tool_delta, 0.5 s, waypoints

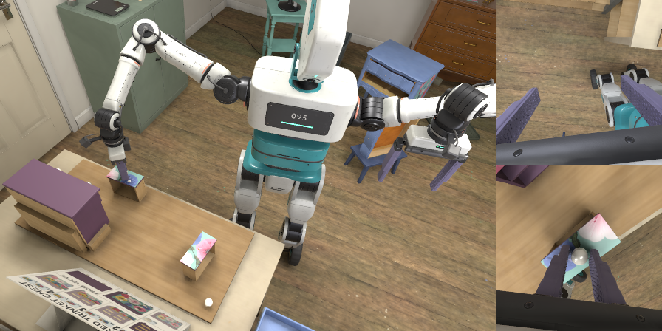R -379 966 767, 0 100 0, -36 0 93, 32. L 476 639 532, 0 100 0, -99 0 16, 128. Base. Camera 1106, 6 75 65, 100 -8 0

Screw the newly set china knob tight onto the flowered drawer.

R500500500500500491468 L500501500 B500500500
